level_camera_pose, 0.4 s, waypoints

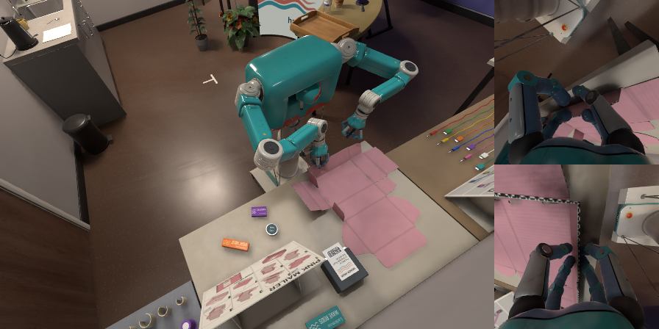R 243 974 646, 14 95 -27, 31 22 92, 15, tips 0 -18 123, 13 0 123, 0 11 124, -12 0 124. L 409 967 801, -27 95 -15, 83 31 46, 6, tips 0 0 124, 19 0 91, 0 -19 91, -20 0 91. Base. Camera 1035, -9 82 56, 99 11 0
R561744412514595473531522592015t500500500i500500500m500500500r500500500 L602742450473595485583531546006t500500500i500500500m500500500r500500500 B500500500

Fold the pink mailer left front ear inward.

R561744411514595473531522592005t500508500i491500500m500498499r503500499 Lt500501500i500500501r501500500
